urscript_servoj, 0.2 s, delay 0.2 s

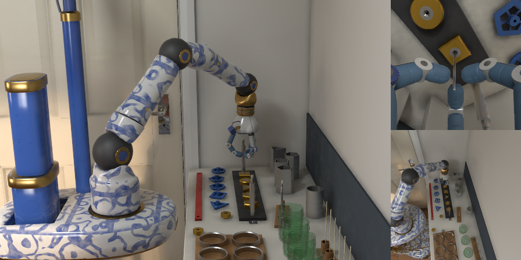R joints -40 37 3 83 0 60 -75, 450 355 88, -3 1 -100, -46 89 2, 14, tips 0 -15 132, 13 8 133, -13 7 133. Torso joints 464. Base. Camera 326 -1632 720, -2 97 -26, 100 1 -3
servoj([-0.6972, 0.6469, 0.0437, 1.4545, 0.0019, 1.0494, -1.3141])
rq_move(229)
set_thumb([0.000, -0.015, 0.132])
set_index([0.013, 0.008, 0.133])
set_middle([-0.013, 0.007, 0.133])
set_torso([0.464])
set_base([0.000, 0.000, 0.0000])

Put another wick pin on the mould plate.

servoj([-0.6798, 0.6024, 0.0500, 1.4338, -0.0003, 1.1146, -1.3328])
rq_move(228)
set_middle([-0.013, 0.008, 0.133])
set_base([0.000, 0.000, 0.0001])
